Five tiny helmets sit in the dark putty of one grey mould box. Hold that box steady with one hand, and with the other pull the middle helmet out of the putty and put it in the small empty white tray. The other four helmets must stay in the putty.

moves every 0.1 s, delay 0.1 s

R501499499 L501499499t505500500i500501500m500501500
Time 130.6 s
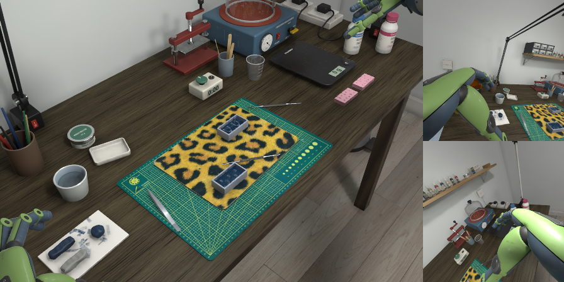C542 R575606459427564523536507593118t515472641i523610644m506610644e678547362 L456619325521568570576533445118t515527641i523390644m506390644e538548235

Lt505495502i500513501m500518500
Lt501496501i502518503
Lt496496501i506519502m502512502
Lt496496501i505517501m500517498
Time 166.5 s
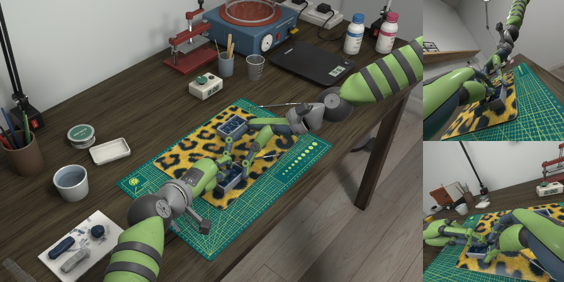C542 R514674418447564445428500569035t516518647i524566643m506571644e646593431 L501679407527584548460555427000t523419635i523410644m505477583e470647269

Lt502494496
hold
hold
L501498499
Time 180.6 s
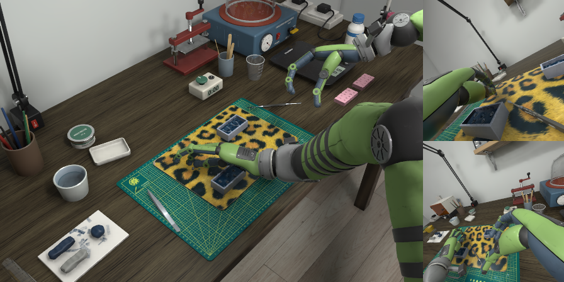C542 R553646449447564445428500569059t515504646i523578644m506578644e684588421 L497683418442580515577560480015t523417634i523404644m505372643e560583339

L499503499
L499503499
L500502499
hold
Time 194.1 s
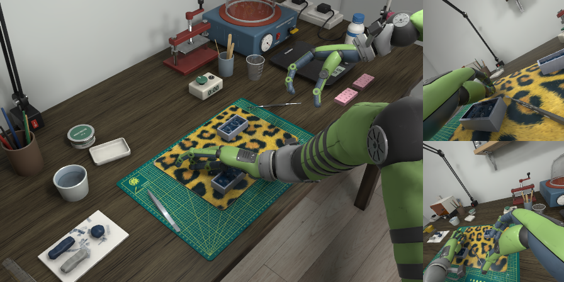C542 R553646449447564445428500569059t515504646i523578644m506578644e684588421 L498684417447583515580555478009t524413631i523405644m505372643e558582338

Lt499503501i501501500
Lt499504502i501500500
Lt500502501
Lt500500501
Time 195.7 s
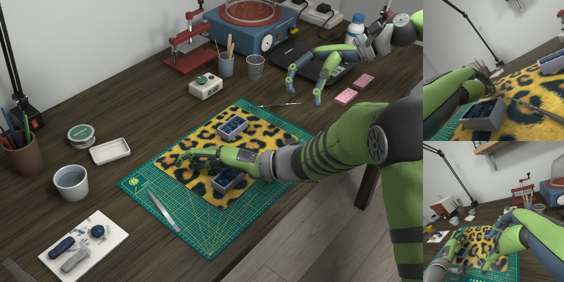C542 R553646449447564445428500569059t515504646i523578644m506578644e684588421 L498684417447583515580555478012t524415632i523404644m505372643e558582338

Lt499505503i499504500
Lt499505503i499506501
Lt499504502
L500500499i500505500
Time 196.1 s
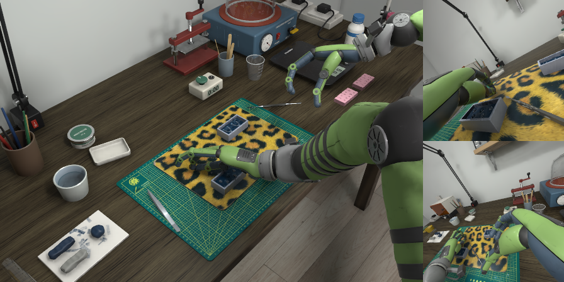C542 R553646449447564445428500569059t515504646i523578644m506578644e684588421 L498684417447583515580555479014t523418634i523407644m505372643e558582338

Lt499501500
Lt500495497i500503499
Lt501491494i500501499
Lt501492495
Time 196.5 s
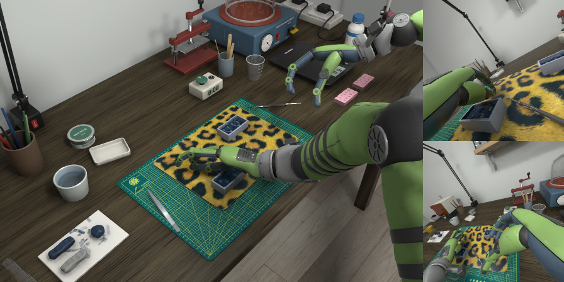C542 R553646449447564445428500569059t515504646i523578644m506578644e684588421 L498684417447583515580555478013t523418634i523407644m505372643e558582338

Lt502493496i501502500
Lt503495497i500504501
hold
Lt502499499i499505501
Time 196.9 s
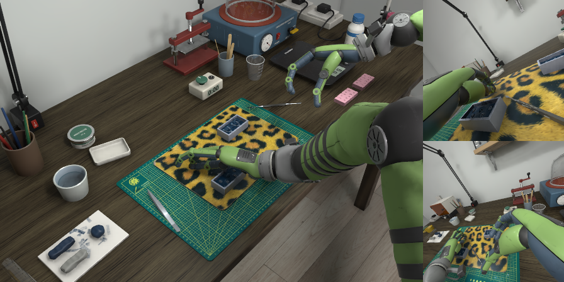C542 R553646449447564445428500569059t515504646i523578644m506578644e684588421 L498684417447583515581555478011t525414632i524404644m505372643e558582338

hold
hold
hold
L500498499
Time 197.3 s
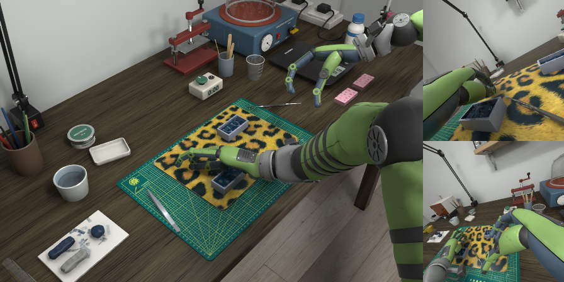C542 R553646449447564445428500569059t515504646i523578644m506578644e684588421 L498684417447583515581555478012t525415632i524405644m505372643e558582338

hold
L500497499
L500496499
L500496499
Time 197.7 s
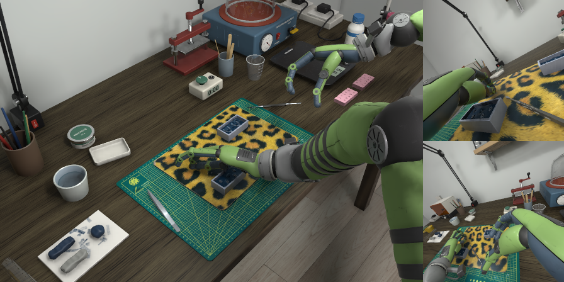C542 R553646449447564445428500569059t515504646i523578644m506578644e684588421 L498684417447583515581555478012t525416632i524405644m505372643e558582338

hold
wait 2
L499497499
L497495500
L492494501
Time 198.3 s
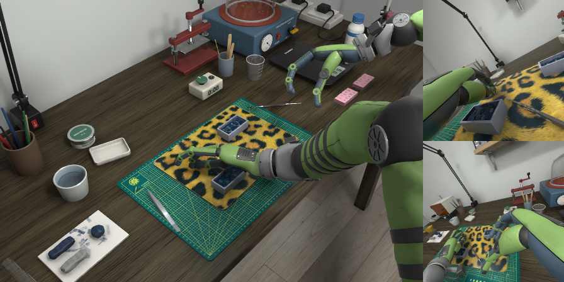C542 R553646449447564445428500569059t515504646i523578644m506578644e684588421 L498683417447583515581555478012t525416632i524405644m505372643e558581337

L487493502
L480494504
L473494507
L464495510
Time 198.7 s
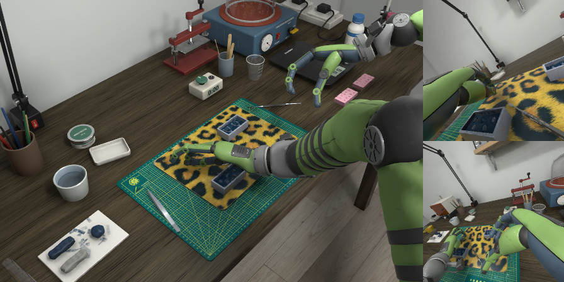C542 R553646449447564445428500569059t515504646i523578644m506578644e684588421 L494681418447583515581555478012t525416632i524405644m505372643e556581337

L457495512500500500500
L451496513
L447497514
L446498514
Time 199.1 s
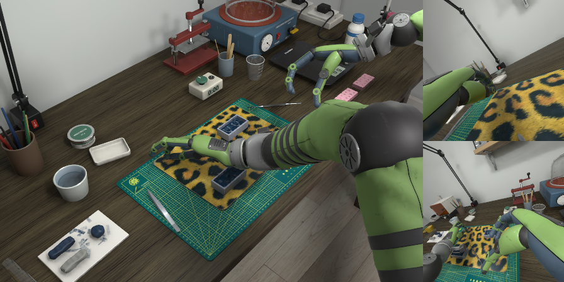C542 R553646449447564445428500569059t515504646i523578644m506578644e684588421 L481680422447584514581555478012t525416632i524405644m505372643e549584338

L445498514
L447499514
L450500514
L455500512
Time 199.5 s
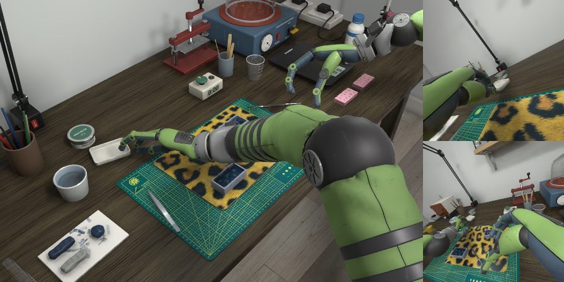C542 R553646449447564445428500569059t515504646i523578644m506578644e684588421 L463680428447584514581555478012t525416632i523405644m505372643e540591340

L462501510
L469501507
L476503506
L482504504
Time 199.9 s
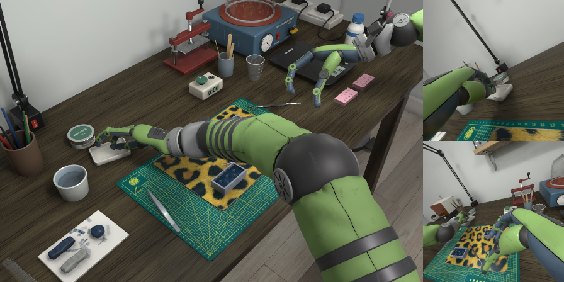C542 R553646449447564445428500569059t515504646i523578644m506578644e684588421 L449681432447584514581555478012t525416632i523405644m505372643e532599341

L488506503
L492506501
L496505500
L498505499
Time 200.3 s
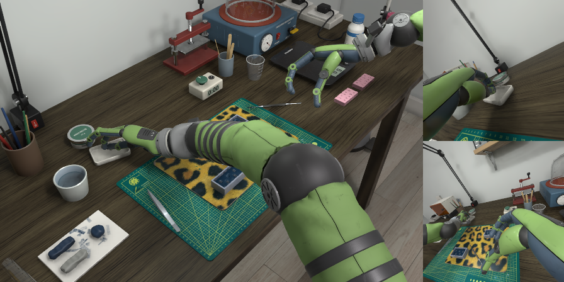C542 R553646449447564445428500569059t515504646i523578644m506578644e684588421 L444683433447584514581555478012t525416632i523405644m505372643e529603342

L499504499
hold
L500501499
hold
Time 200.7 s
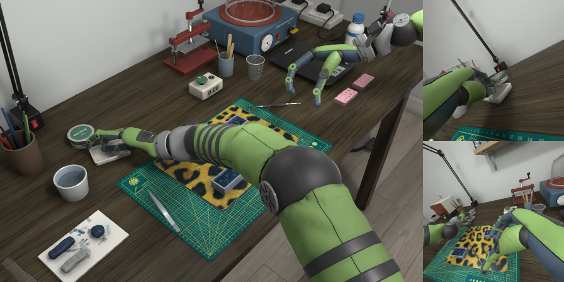C542 R553646449447564445428500569059t515504646i523578644m506578644e684588421 L443685433447584515581555478012t525416632i523405644m505372643e529605342

hold
hold
Lt497500500i500495500
Lt496499499i500493499
Lt497498499i500491499
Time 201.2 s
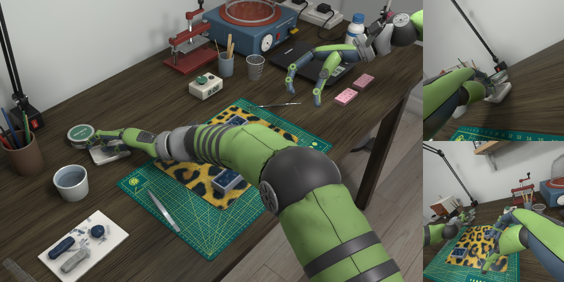C542 R553646449447564445428500569059t515504646i523578644m506578644e684588421 L443685433447583515581555478012t525415632i523404644m505372643e529605342

Lt500499500i500496500
Lt501501500i500501500
Lt501503501
Lt501502501
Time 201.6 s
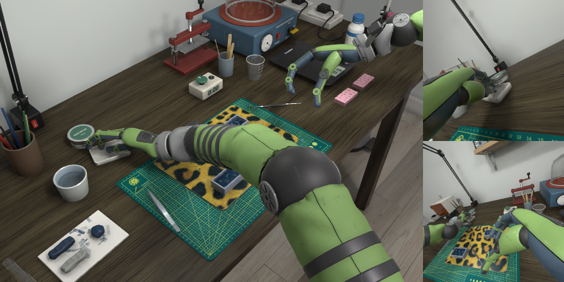C542 R553646449447564445428500569059t515504646i523578644m506578644e684588421 L443685433447583515581555478015t523414632i523397644m505372643e529605342

Lt501500500
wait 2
L500496498t500499500
L501492498
L502485498t500500501
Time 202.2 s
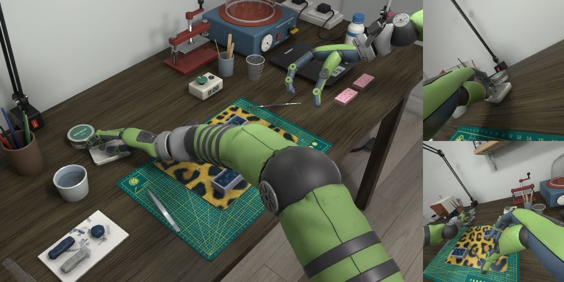C542 R553646449447564445428500569059t515504646i523578644m506578644e684588421 L443685433447583515581555478015t524415632i523399643m505372643e529605342

L505478498t500502501
L509469495t500503501e508478493
L514462491t499504502e511469490
L520458486t499505503e515462485
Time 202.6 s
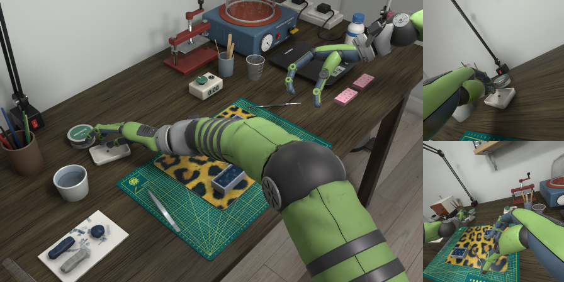C542 R553646449447564444428500569059t515504646i523578644m506578644e684588421 L445679433447583515581555478017t524417634i523399643m505372643e530600340

L525459482t499505503e515459482
L528465481t499503501e516462482
L528471482t501496498
L523480485t501493496
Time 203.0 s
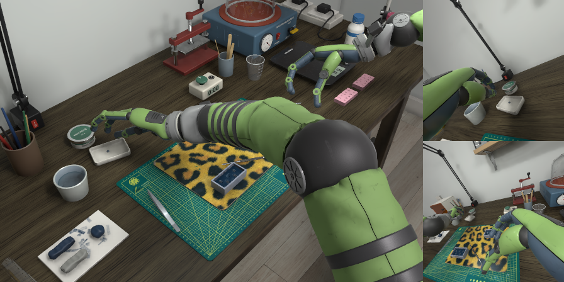C542 R553646449447564444428500569059t515504646i523578644m506578644e684588421 L452665428447583515580555478022t522422636i523399643m505372643e535587335

L517487489t501494497
L510493493t500499499
hold
L501498497
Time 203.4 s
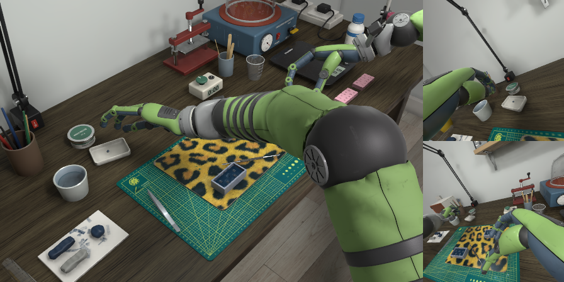C542 R553646449447564444428500569059t515504646i523578644m506578644e684588421 L459660424447583515580555478016t524416633i523399643m505372643e539580331

Lt500499499
hold
Lt501498499
Lt498510506
Lt498515508
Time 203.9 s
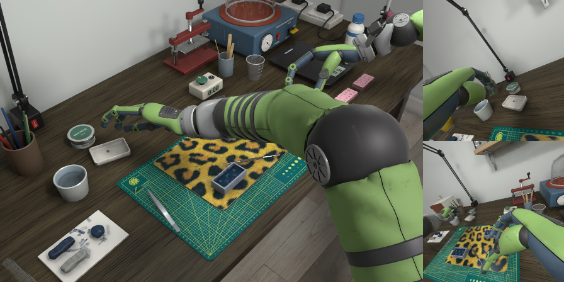C542 R553646449447564445428500569059t515504646i523578644m506578644e684588421 L459660424447583515581555478016t524416632i523399643m505372643e539579331

L500499499t499515507
Lt499515506
Lt498516506
Lt498516505
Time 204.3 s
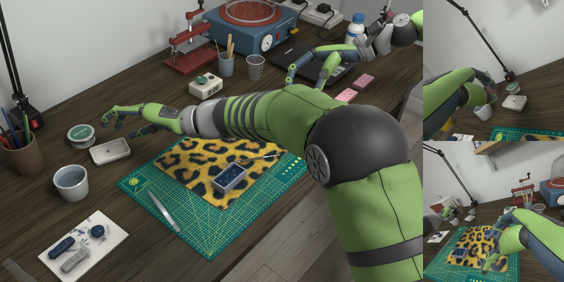C542 R553646449447564445428500569059t515504646i523578644m506578644e684588421 L459660424447583515581555478036t522436642i523399643m505372643e539579331

Lt498516504
Lt498513503
Lt498510502
Lt498514501
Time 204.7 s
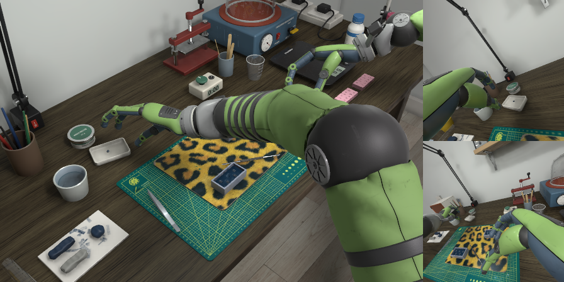C542 R553646449447564445428500569059t515504646i523578644m506578644e684588421 L459660424447583515581555478055t519455648i523399643m505372643e539579331

Lt498512501
Lt499509500
Lt499508499
Lt499507499
Lt499507499
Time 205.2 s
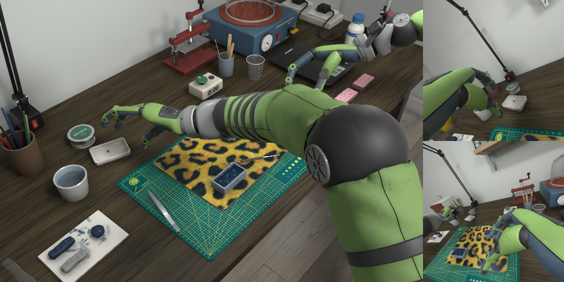C542 R553646449447564445428500569059t515504646i523578644m506578644e684588421 L459660424447583515581555478070t516471649i523399643m505372643e539579331

Lt499508498
Lt499506499
hold
Lt500502500
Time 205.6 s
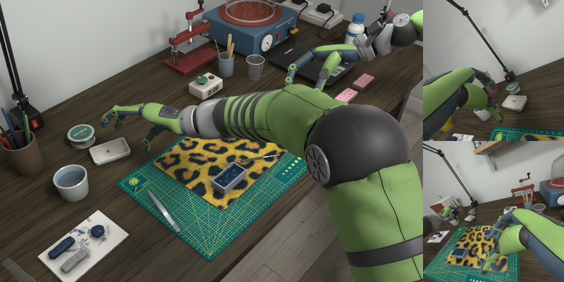C542 R553646449447564445428500569059t515504646i523578644m506578644e684588421 L459660424447583515581555478080t515480647i523399643m505372643e539579331

Lt500498499
Lt500498501
Lt500498501
Lt500498501
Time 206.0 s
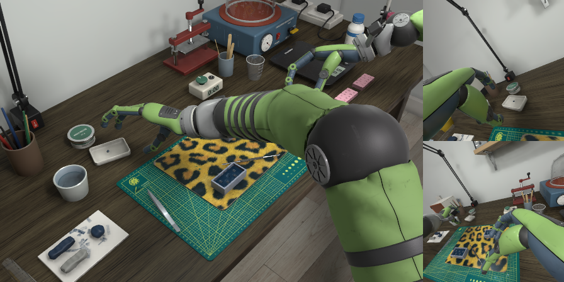C542 R553646449447564445428500569059t515504646i523578644m506578644e684588421 L459660424447583515581555478079t515479649i523399643m505372643e539579331

Lt500498500
hold
Lt501498500
Lt501498500
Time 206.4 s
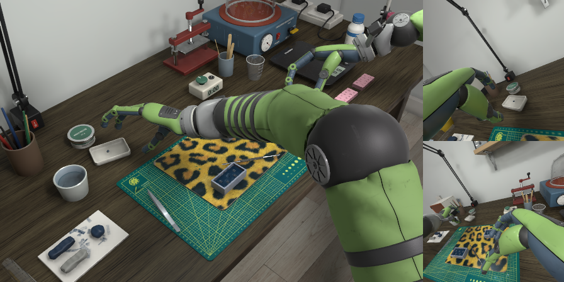C542 R553646449447564445428500569059t515504646i523578644m506578644e684588421 L459660424447583515581555478076t515476650i523399643m505372643e539579331

hold
Lt500498500
Lt500498500
hold
Lt500498500
hold
Lt500498500
hold
Lt500498500
hold
Lt500498500
hold
Lt501498500
hold
Lt501498499
hold
Lt500500499
Lt499506499
Lt499508499
Lt498509499
Lt499508499
Lt499506499
hold
Lt500502499
Lt500498499
Lt500498501
Lt500498501
Lt500498501
Lt500498500
hold
Lt500498500
Lt500498500
hold
Lt501498500
hold
Lt500498500
hold
Lt500498500
hold
Lt501498500
hold
Lt500498500
Lt500498500
Lt500498500
hold
Lt500498500
hold
Lt500498499
hold
Lt500500499
Lt500506499
Lt499508499
Lt499510499
Lt499509499
hold
hold
Lt500502499
Lt500498499
Lt500498501
Lt500498501
Lt500498501
Lt500498500
hold
Lt500498500
Lt500498500
hold
Lt500498500
hold
Lt501498500
hold
Lt500498500
Lt500498500
hold
Lt500498500
hold
Lt500498500
hold
Lt501498500
hold
Lt500498499
Lt500498499
Lt500500499
Lt499505499
Lt499508499
Lt499509499
Lt499509499
hold
Lt500504499
hold
Lt500498499
Lt500498501
Lt500498501
Lt500498501
Lt500498500
hold
Lt500498500
Lt500498500
hold
Lt500498500
hold
Lt501498500
hold
Lt500498500
Lt500498500
hold
Lt500498500
hold
Lt500498500
hold
Lt501498500
hold
Lt500498499
Lt500498499
Lt500499499
Lt499505499
Lt499509499
Lt499510499
Lt499509499
Lt499506499
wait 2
Lt500498499
Lt500498501
Lt500498501
Lt500498501
Lt500498500
hold
Lt501498500
Lt501498500
hold
Lt500498500
Lt500498500
hold
Lt500498500
hold
Lt500498500
done
